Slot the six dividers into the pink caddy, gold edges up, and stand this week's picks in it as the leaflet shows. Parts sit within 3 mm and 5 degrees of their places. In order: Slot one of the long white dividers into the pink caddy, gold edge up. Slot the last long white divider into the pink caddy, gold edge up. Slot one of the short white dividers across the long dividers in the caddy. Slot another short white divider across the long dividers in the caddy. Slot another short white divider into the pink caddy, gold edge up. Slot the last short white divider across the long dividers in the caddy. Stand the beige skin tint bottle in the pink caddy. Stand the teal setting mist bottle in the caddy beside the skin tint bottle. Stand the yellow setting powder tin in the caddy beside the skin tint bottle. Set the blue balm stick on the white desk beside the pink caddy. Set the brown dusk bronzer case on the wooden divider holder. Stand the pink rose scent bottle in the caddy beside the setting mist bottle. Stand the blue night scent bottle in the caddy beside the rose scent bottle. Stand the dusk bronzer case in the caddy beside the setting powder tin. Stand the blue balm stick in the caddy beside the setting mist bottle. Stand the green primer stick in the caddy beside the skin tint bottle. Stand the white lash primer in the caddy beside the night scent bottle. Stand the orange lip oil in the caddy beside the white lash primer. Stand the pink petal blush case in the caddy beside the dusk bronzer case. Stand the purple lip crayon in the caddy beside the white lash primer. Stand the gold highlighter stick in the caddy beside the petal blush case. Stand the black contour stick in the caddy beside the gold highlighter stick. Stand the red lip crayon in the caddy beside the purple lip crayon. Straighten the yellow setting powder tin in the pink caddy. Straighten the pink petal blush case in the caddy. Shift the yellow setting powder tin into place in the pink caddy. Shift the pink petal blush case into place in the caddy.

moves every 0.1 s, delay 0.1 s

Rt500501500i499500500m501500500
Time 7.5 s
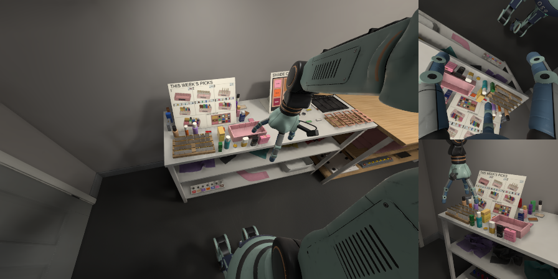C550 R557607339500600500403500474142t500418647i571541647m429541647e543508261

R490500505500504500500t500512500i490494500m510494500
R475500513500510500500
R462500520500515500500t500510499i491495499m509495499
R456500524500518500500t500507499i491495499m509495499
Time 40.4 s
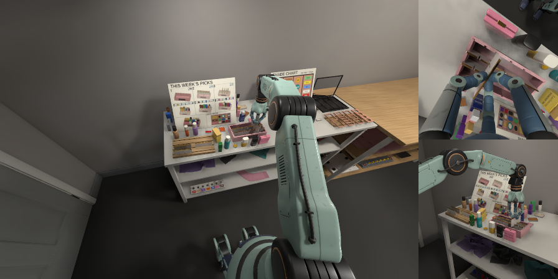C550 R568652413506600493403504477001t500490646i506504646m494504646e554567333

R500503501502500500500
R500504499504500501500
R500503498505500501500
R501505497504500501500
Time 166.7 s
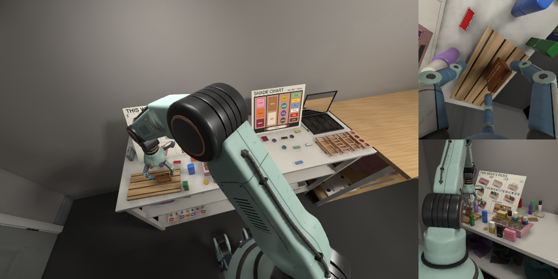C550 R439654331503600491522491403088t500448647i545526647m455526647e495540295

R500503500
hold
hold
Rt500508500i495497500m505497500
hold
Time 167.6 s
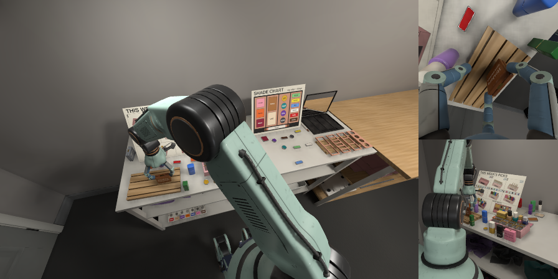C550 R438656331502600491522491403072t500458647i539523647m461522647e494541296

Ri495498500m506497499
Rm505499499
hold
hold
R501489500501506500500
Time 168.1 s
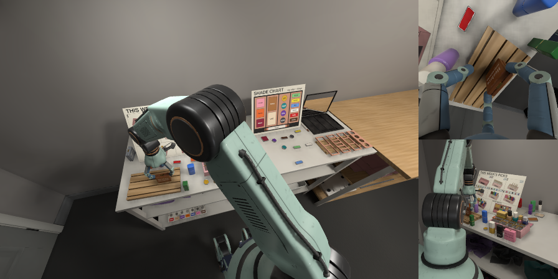C550 R438656331502600491522491403068t500462647i539521647m462520647e494541296

R501477500501513500500
R503473499502521499500
R505476500502527498500
R508478501502530498500
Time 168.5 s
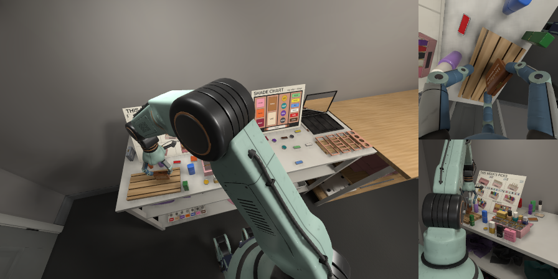C550 R439648331501600493504493400068t500462647i539521647m462520647e497537294

R512480502502530498500
R515482502502530499500
R517484503501530499500
R519488503501529499500
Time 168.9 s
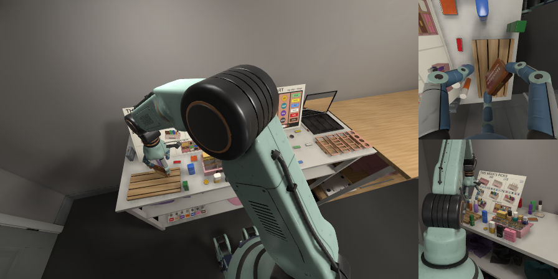C550 R444639332501600496459496409068t500462647i539521647m462520647e503531290

R521491503502530499500
R523493504502530499500
R523494504502530499500
R523497504501530499500
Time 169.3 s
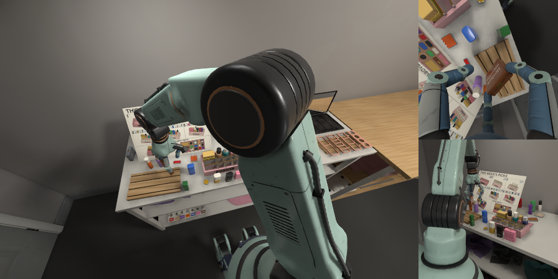C550 R453635334500600498424499435068t500462647i539521647m462521647e510525288

R523499503501530500500
R523499503502529500500
R523499504502530500500
R523500504501530500500
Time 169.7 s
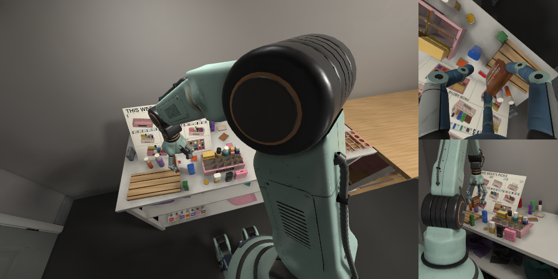C550 R463634335500600500403500475068t500462647i539521647m462521647e516522286

R524500504501530500500
R523500504502529500500
R523500504502530501500
R523500503501530501500
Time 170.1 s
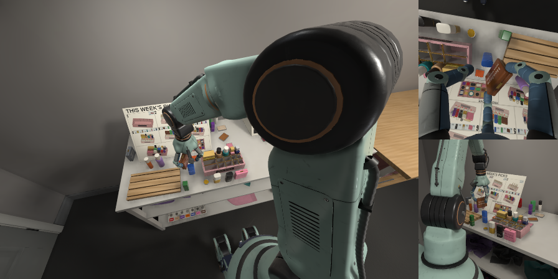C550 R473634337500600502402499520068t500462647i539521647m462521647e521519284

R523500503501530501500
R524500504502530501500
R524500504502529502500
R523500504501529502500
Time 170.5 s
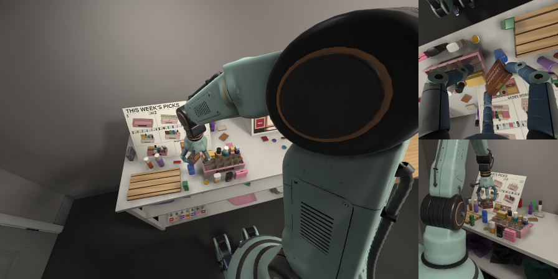C550 R483634339499600505421496561068t500462647i539521647m462521647e527517282

R523500503501529502500
R521500503501528502500
R520500503501527502500
R516500503501520501500
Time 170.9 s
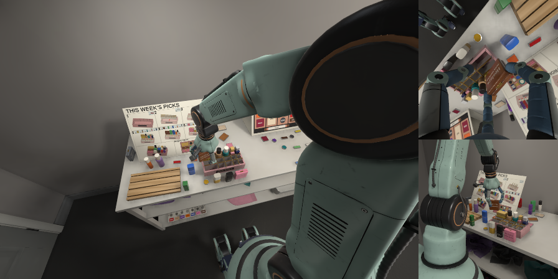C550 R492634340498600507450493586068t500462647i539521647m462521647e531515280

R510499502501513501500
R506500501501507500500
R502500500500503500500
R500500500
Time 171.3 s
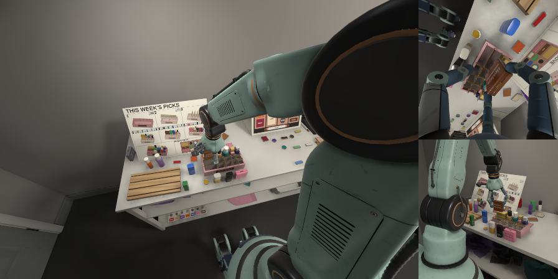C550 R498634342498600509476491597068t500462647i539521647m462521647e533514279

hold
hold
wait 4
R499499501502500502500
R499501502503499503500
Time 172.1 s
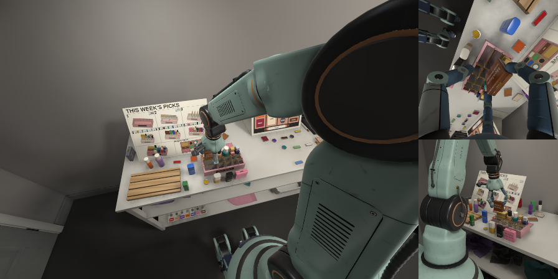C550 R498634342498600508477491597068t500462647i539521647m462521647e533514279

R499512501
R500524500500500501500
R500531501
R500531501
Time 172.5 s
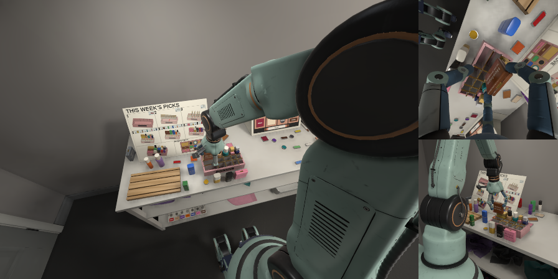C550 R498639342495599511476489596068t500462647i539521647m462521647e532515281

R500531500
R500529500
R500524500
R500516500
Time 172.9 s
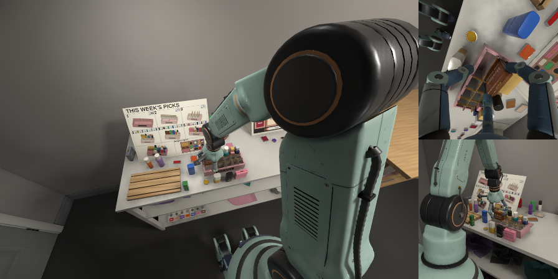C550 R498653342495599510476489597068t500462647i539521647m462521647e527520290

R500508500
hold
hold
Rt500499500i505503500m495503500
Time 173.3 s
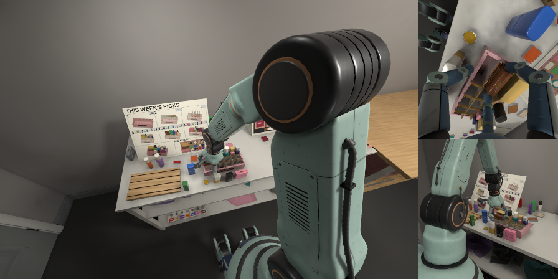C550 R498657342495599510476489597068t500462647i539521647m462521647e526522293

hold
Ri506503500m495503500
Ri504502500m495503500
Ri501501500m498502500
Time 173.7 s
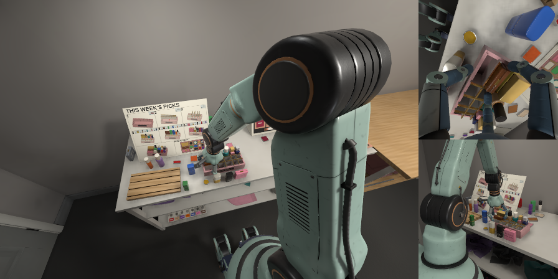C550 R498657342495599511476489597075t500461647i543524647m458523647e526522293

hold
hold
hold
hold
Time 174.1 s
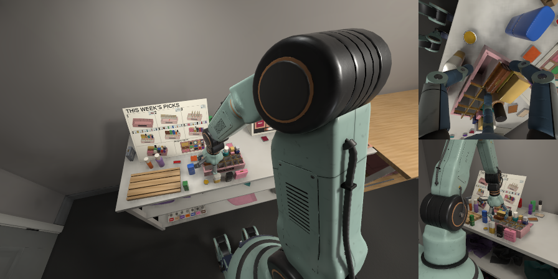C550 R498657342495599511476489597078t500461647i545525647m456525647e526522293

hold
hold
R500492500
R500483500
R500482499
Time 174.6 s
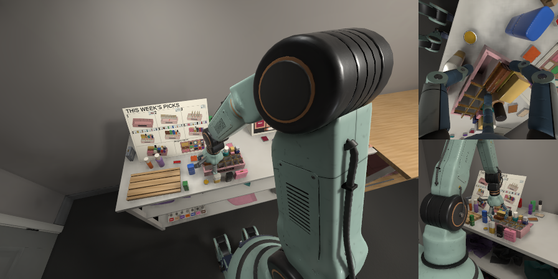C550 R498656342495599510476489597078t500461647i545525647m456525647e526522292

R500486499
R500492500
hold
hold
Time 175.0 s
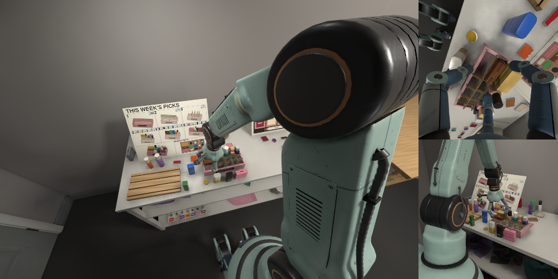C550 R498650342495599511476488596078t500461647i545525647m456525647e528519288

R492490498t500504500i495498500m505497500
R483481495500500499500i490495500m510494500
R471483491i490495500m511494500
R463492488499501499500i490494500m510495500
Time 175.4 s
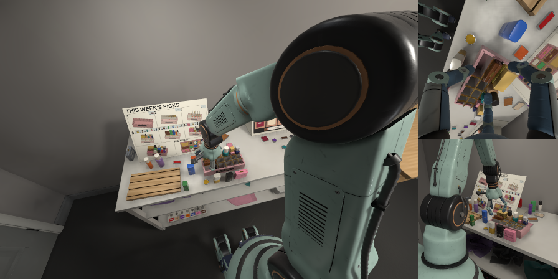C550 R494646341495599511476489596070t500464647i540523647m460523647e528518285

R460499488498501499500t500509498i490494498m510495498
R463503489t500501500i496498500m503498500
R473505492499500499500t500498500
R484507495
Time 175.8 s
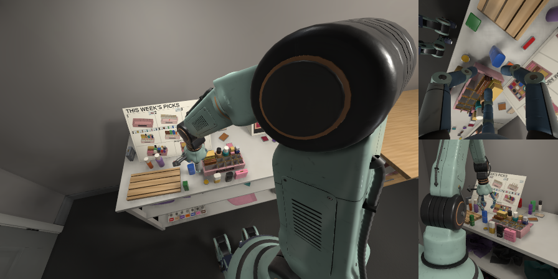C550 R478644336497600509477490597049t500470646i529517646m471517646e522519285

R492506498
R496503499
hold
hold
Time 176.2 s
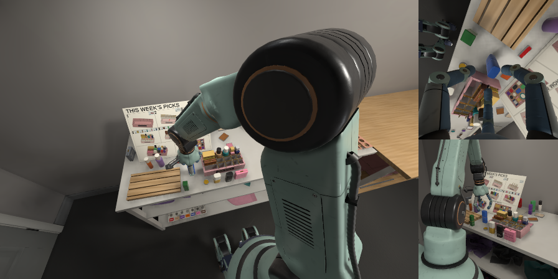C550 R473646334498600508477491597054t500465646i531518647m470517647e518521286

hold
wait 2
R500512501500498500500
R499522501500497500500
R499523501500497500500
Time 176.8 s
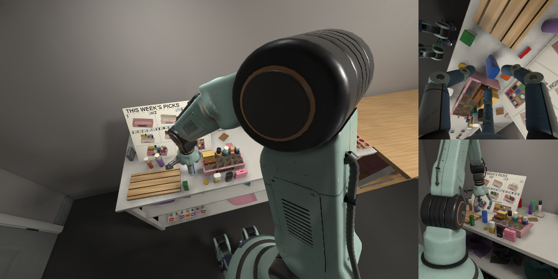C550 R473648335498600509476491597054t500465646i531518647m470517647e518522288

R500516500
R500508499
R500502500
hold
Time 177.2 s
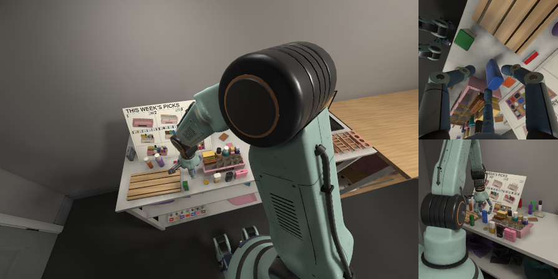C550 R473655335498600508473491596054t500465646i531518647m470517647e515525291

hold
Rt500503501i497498500m503499500
Ri498499501m502499501
Ri498499501m502499501
Rt500503501i498499501m502499501
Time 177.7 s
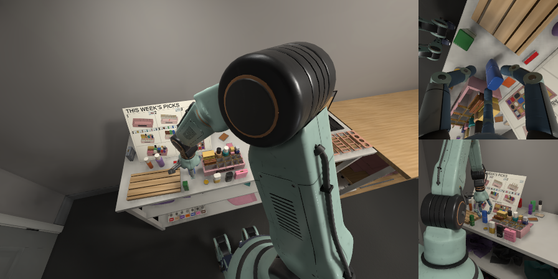C550 R473656335497600508473491596050t500467647i529517647m471517647e515525291

Rt500503501i497498501m502499501
Rt500504500i497498500m503498500
Rt500505500i496498500m503498500
Rt500505499i496497499m504498499
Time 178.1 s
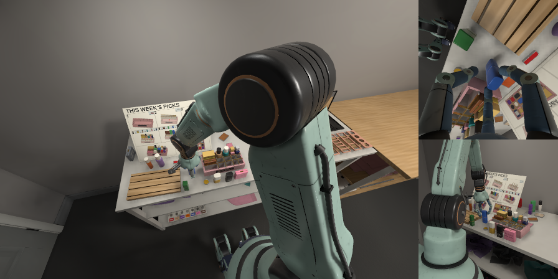C550 R473656335497600508473491596043t500471648i526515648m474515648e515525291

Rt500505499i496497499
Rt500505499i496497499m504498499
Rt500505500i495498499m503498500
Rt500504500m503499500
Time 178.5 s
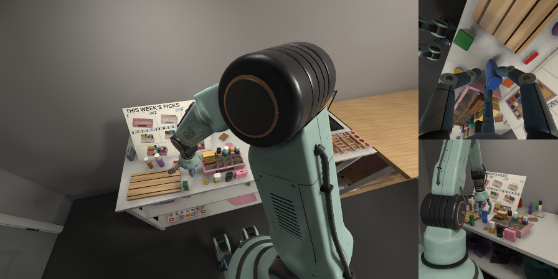C550 R473656335497600508473491596035t500478647i523512648m476513648e515525291

R500497500i496500499
R501484500
R502468500500501500500
R507457501m504499499
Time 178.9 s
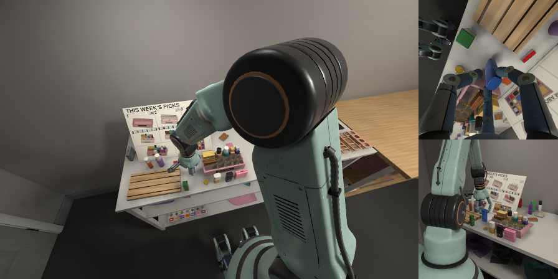C550 R474651335497600509474491596032t500481647i522512648m475513648e516524289

R513453503
R523457506
R533465509500501500500
R541476512
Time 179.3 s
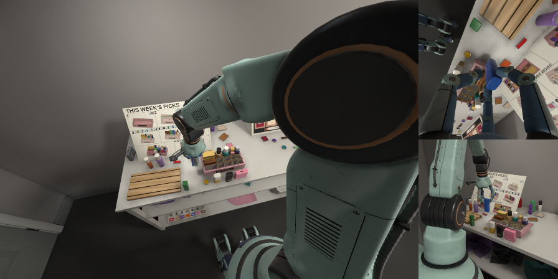C550 R479634336497600509474491596032t500481647i522512648m475513648e526516280

R546487514500501499500
R548495515
R549499515499501499500
R548500515
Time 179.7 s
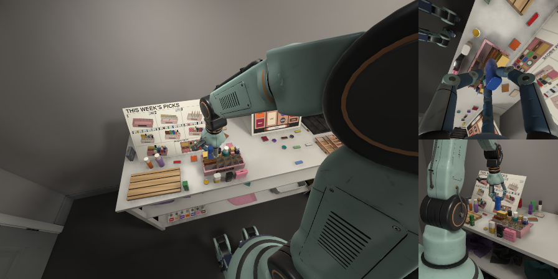C550 R501627343497600509476491597032t500481647i522512648m476513648e535512275

R545500514500501499500
R534500510
R523500507
R513500504
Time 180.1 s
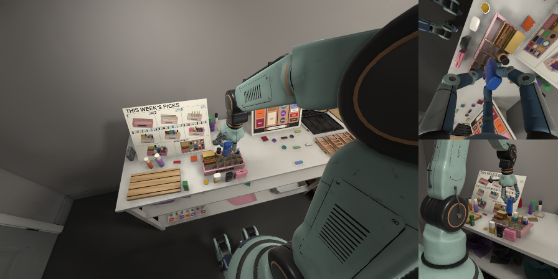C550 R518627348498600508477491597032t500481647i522512648m476513648e539512275

R506500502
hold
hold
hold
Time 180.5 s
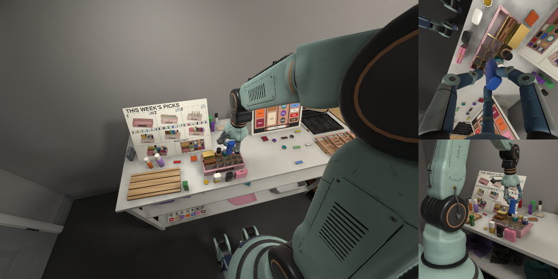C550 R521627349498600508477491597032t500481647i522512648m476513648e539512276

hold
hold
hold
hold
R499502501501502499500
